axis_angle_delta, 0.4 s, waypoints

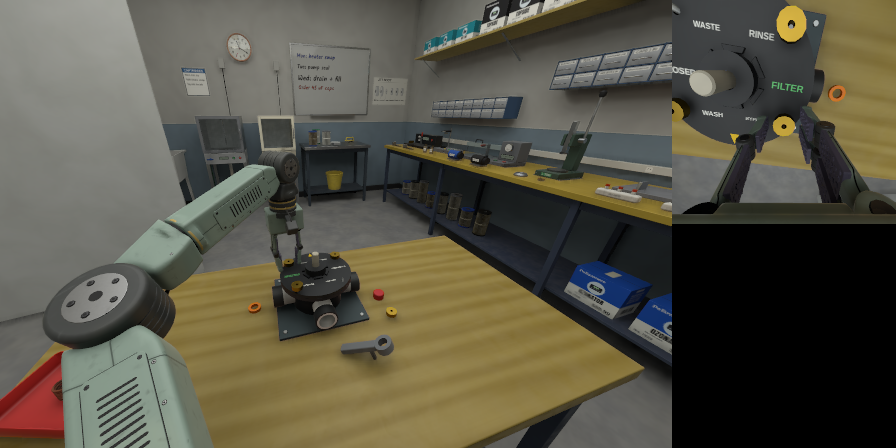R 766 -174 114, 0 0 -100, 5 100 0, 39. Base. Camera 238 -43 468, 80 -42 -43, -46 -89 0

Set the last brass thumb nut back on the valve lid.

position: -1.7 -1.8 6.3; rotation: -0.01 0.01 1.00 14.3
base: 0.0 0.0 0.0
